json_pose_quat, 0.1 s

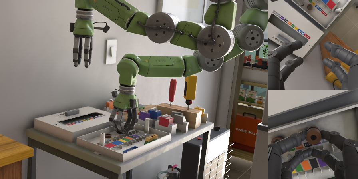R 434 160 864, 3 -1 -100, -26 -97 0, 18, tips 19 -16 145, 18 18 146, -18 2 140, -18 -7 143. L 526 310 1127, 0 0 -100, -60 80 0, 39, tips 18 27 146, 18 -28 147, -18 -28 147, -18 28 147. Base. Camera -369 1241 1313, 57 -80 -21, -80 -59 8
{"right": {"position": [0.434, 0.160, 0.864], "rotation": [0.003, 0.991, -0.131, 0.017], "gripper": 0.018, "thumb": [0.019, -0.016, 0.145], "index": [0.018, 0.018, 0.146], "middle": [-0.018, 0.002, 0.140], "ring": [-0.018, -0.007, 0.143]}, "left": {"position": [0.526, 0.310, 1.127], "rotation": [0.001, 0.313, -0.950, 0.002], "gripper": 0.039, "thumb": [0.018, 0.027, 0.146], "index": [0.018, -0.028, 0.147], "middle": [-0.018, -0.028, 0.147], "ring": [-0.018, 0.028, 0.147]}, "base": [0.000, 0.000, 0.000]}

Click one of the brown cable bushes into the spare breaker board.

{"right": {"gripper": 0.004, "thumb": [0.019, -0.009, 0.143], "index": [0.018, 0.007, 0.142], "middle": [-0.018, -0.003, 0.137], "ring": [-0.018, 0.000, 0.139]}, "left": {"gripper": 0.038, "thumb": [0.018, 0.026, 0.146], "index": [0.018, -0.027, 0.146], "middle": [-0.018, -0.027, 0.146], "ring": [-0.018, 0.027, 0.146]}}
